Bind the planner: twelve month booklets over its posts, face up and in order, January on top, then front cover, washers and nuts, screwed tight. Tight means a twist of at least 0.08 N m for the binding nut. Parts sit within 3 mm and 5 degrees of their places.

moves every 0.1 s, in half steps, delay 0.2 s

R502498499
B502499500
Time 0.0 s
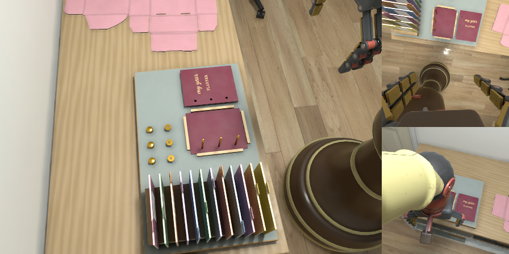C564 R570617351501600500471500596132e651481338

B508497500
B516494500
R498498501 B524491500
B531488500
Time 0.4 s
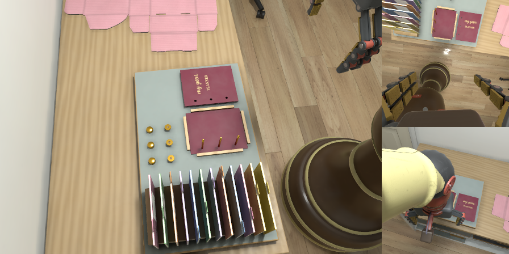C564 R567616351500600500471500596132e646482338

R499498503 B536486500
B538485501
B539485501
B539485500
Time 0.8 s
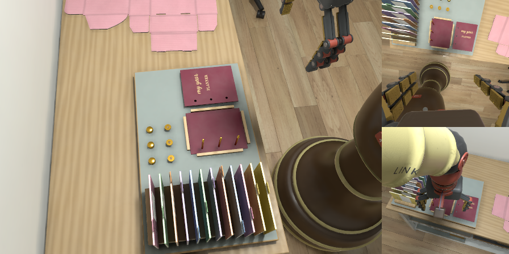C564 R550617353501600500471500596132e631482339

B536486500
B532488500
B526490500
B518493500
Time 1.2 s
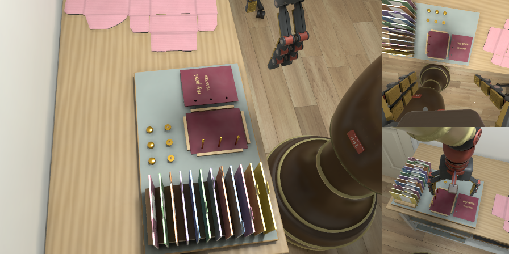C564 R534617354501600500471500596132e615481340

B510496500
hold
hold
hold
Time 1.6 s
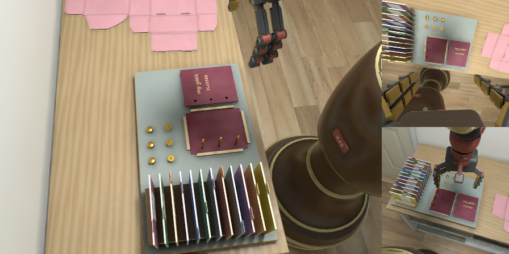C564 R529616354501600500471500596132e610481341

hold
hold
hold
hold
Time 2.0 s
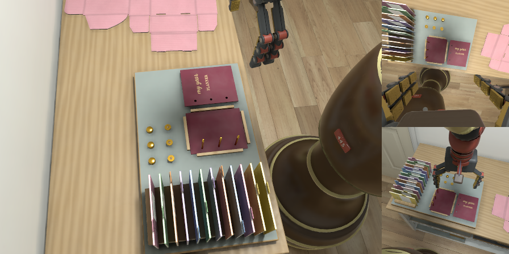C564 R529617354501600500471500596132e609482341

hold
R501502487500492500460
R497510473500484500460
R497520456500476500460
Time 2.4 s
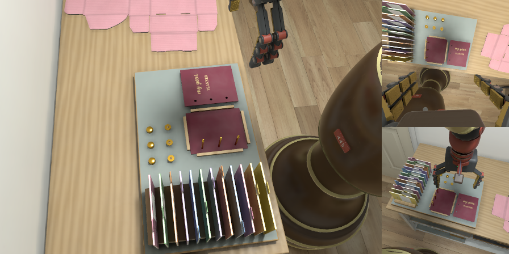C564 R529617353501600500469500595132e609482340

R496526443500468500500
R495528435498462501500
R494528433498462501460
R496530432498462501460
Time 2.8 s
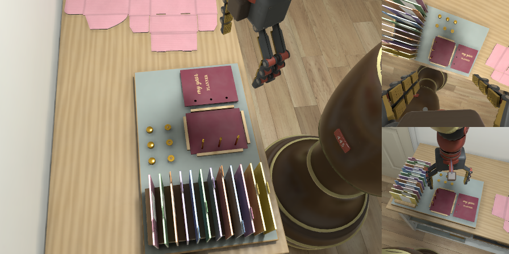C564 R527623342501600501448500586120e605483337

R496530432498460501460
R495528435498460501460
R495528435496462502460
R494530433496462502460
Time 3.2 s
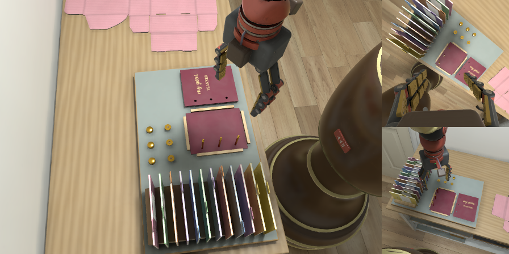C564 R525630327501600501425500567084e599486333

R494530433498460501460
R492528434498460501460
R493528436498462501460
R495530435498462501462
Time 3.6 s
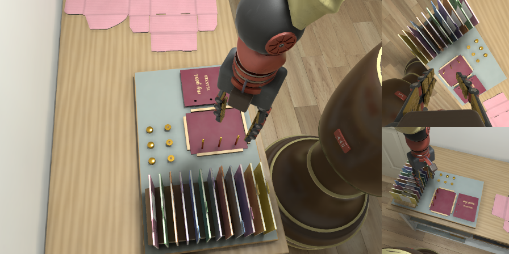C564 R524636314501600501411501545052e594489328

R495530435498460501500
R493528436496460502500
R493530436496462502500
R494532438498464501500
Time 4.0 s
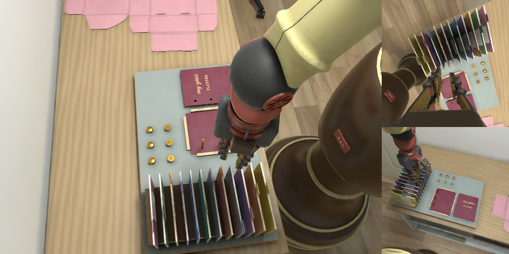C564 R522644298501600501401501513011e586495319

R494536444498466501500
R497540467498478501500
R500540489
R503524501
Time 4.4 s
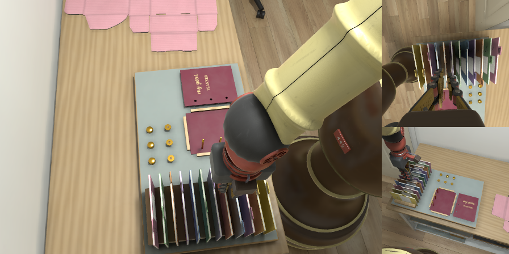C564 R520653286501600501401501490009e580501311

R502504504498500501500
hold
hold
R501498502
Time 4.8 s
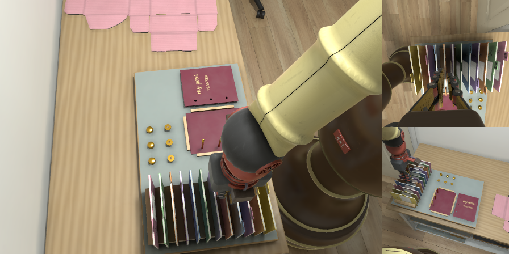C564 R520656286501600500401501489009e579502311

hold
R502496504
hold
hold
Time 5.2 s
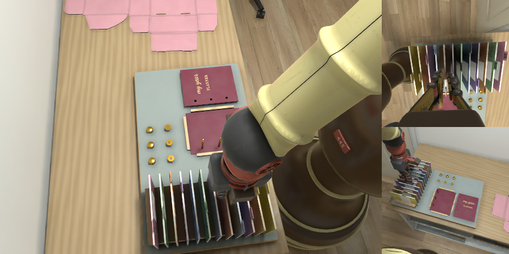C564 R520656286501600500401501489009e579502311

R502496504
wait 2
R501514502
R502532504
R502540504
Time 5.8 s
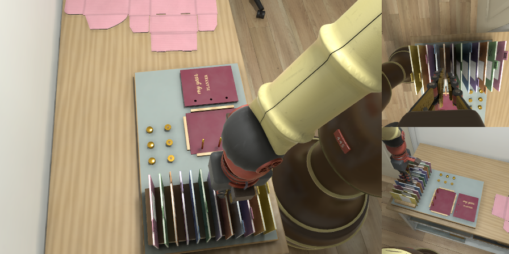C564 R520656286501600500401501489009e578503311

R501534502498500501491
R501520502
R504506505
hold
